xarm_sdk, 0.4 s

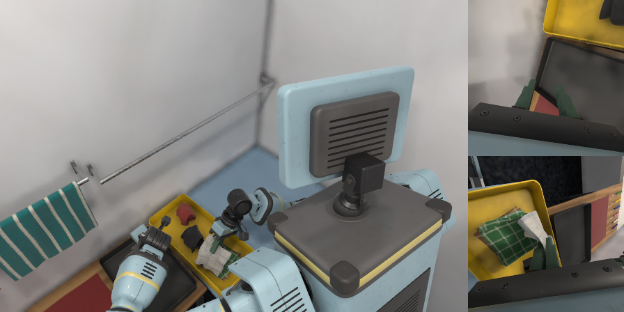R 341 232 134, -12 55 -83, -20 80 56, 3. L 473 450 171, 58 18 -79, -75 -24 -61, 40. Base. Camera -122 456 1099, 60 -39 -70, -52 -85 2
right.set_servo_cartesian([341.3, 231.7, 133.9, 145.6, 0.8, -166.3])
right.set_gripper_position(20)
left.set_servo_cartesian([472.6, 450.5, 171.4, -142.2, -0.3, -72.4])
left.set_gripper_position(306)
base.move(0.0, 0.0, 0.0)

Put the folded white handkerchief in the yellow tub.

right.set_servo_cartesian([341.2, 230.6, 124.0, 148.6, 0.0, -165.9])
right.set_gripper_position(13)
base.move(0.1, 0.1, 0.0)
